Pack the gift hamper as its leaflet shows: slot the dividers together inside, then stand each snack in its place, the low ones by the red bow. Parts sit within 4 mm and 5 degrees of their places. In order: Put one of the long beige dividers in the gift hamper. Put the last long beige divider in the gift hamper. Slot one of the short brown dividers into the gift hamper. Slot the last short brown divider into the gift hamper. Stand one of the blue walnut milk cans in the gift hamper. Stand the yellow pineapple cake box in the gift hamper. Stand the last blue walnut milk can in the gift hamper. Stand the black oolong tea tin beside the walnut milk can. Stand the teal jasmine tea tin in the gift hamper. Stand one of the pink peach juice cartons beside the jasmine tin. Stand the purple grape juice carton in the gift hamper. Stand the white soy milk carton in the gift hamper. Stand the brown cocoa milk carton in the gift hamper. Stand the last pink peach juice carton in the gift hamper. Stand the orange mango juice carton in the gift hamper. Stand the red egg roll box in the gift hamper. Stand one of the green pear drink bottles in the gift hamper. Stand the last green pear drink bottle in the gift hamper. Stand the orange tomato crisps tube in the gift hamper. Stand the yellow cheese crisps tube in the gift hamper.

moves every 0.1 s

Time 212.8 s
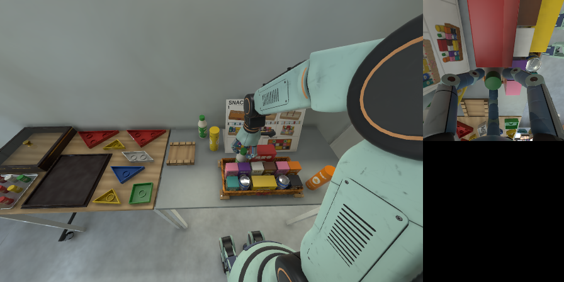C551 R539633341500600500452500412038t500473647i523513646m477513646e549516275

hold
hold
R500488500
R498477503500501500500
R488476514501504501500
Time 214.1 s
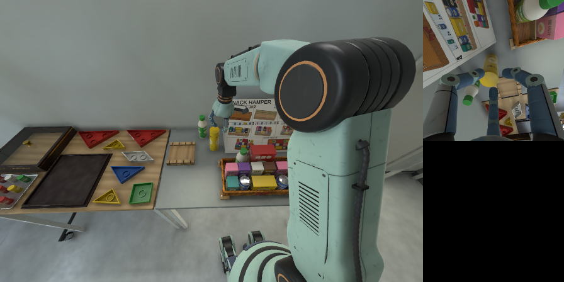C551 R512622373495600502428498431038t500473647i523513646m476514646e540528295

R467500538501511503500
R468500539501511502500
R468501538501510502500
R469502537501510503500
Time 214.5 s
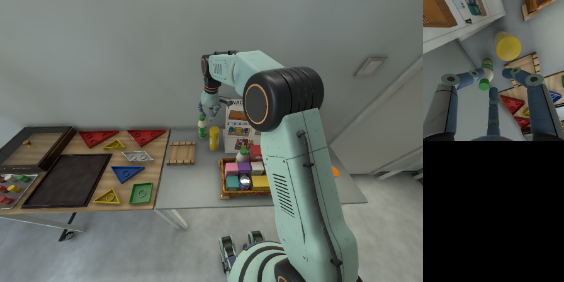C551 R497622389493600503418496443038t500473647i523513646m476514646e532543308

R472503533501509503500
R481509522501506502500
R491513510501503501500
R497509504
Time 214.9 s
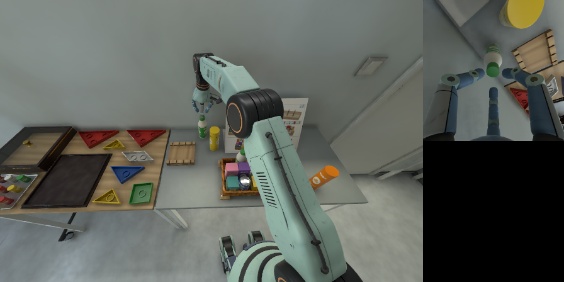C551 R489626399491600504413494452038t500473647i523513646m476514646e526558316

R500503502
hold
hold
hold
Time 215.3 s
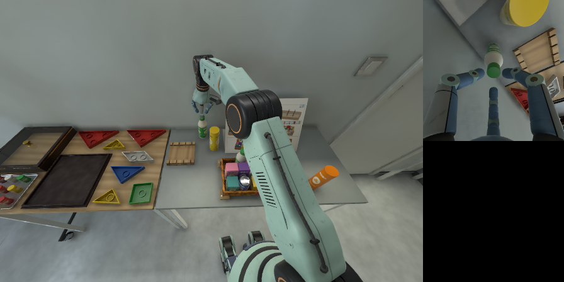C551 R488626400491599505413494452038t500473647i523513646m476514646e526558317

R500508500
R501517500
R501520500
R500516500
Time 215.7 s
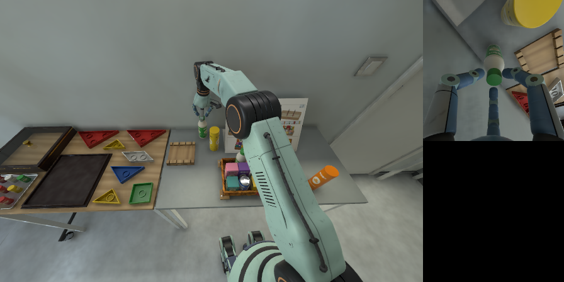C551 R489633400491599505413494452038t500473647i523513646m476514646e526559317

R500510500
hold
hold
hold
Rt500505500i496498500m503498500
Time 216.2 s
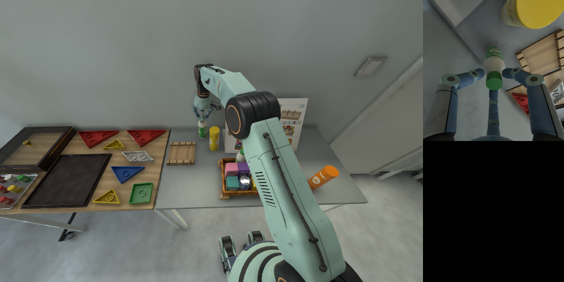C551 R489635400491599505413494452038t500473647i523513646m476514646e526559317

hold
Rt500505500i496498500m503498500
Rt500505500i496498500m503498500
Rt500505500i496498500m503498500
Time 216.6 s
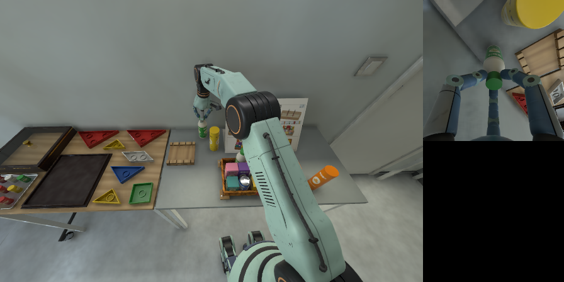C551 R489635400491599505413494452028t500479647i519511647m480511646e526559317

Rt500503500i500500499m503498501
Ri498499499m501500500
R500500500t500507497i491494496m507496497
Rt500512494i484490492m514492492
Ri485491493m513492493
R500493500500501500500
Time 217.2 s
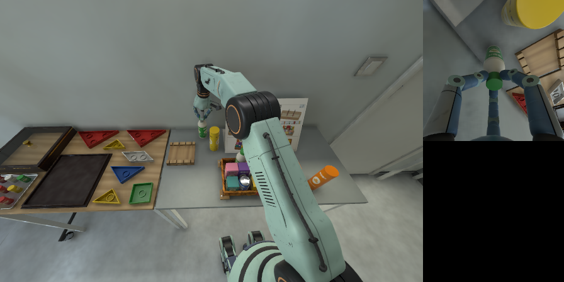C551 R489635400491599505413494452024t500481646i518511646m482511646e526559317

R501481499m512493494
R505467497t500511495m513493493
R511456493500501500500
R515450491500502500500t500513494i484490491m515492492
